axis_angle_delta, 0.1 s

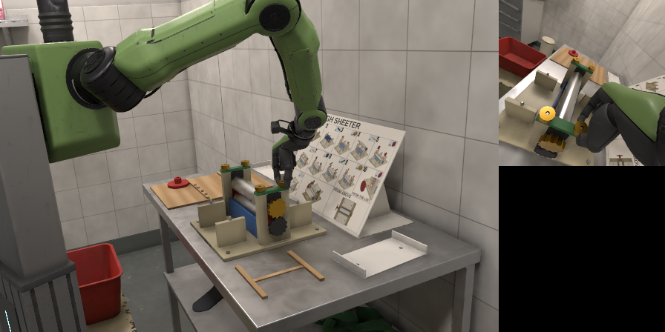R 427 -288 168, -8 5 -100, 49 87 1, 8, tips 8 30 123, 18 61 124, 7 45 63, -10 43 55. Base. Camera -405 -982 533, 69 67 -28, 68 -73 -6

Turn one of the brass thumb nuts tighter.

position: 0.1 0.2 0.2; rotation: 0.27 0.36 -0.89 6.1; gripper: 0.0; thumb: 1.5 3.6 -1.6; index: 0.3 -2.8 -1.3; middle: 0.0 0.0 0.0; ring: 0.0 -0.1 0.1
base: 0.0 0.0 0.0
